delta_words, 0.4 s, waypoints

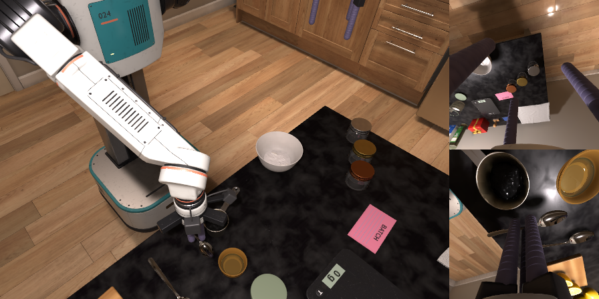R -68 704 362, 2 100 -3, 92 -3 -39, 12. L 310 418 853, 0 100 0, 73 0 68, 116. Camera 759, 0 74 67, 100 0 0

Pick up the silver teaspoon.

R left 1 up 6 away 2 ccw 8 tipleft 4 close 2 L right 0 tipaway 0
